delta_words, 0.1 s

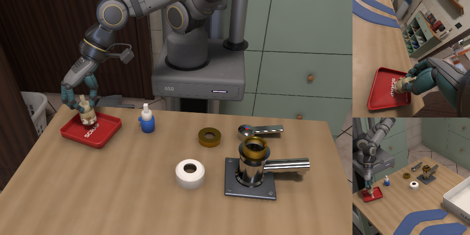R -223 433 581, 0 100 0, -85 0 -53, 15, tips 13 23 104, 18 49 105, 3 54 105. Camera 516, -2 63 77, 100 3 0

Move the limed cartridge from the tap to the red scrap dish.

R right 1 down 2 tipaway 0 close 15t501518494i499492497m501490496
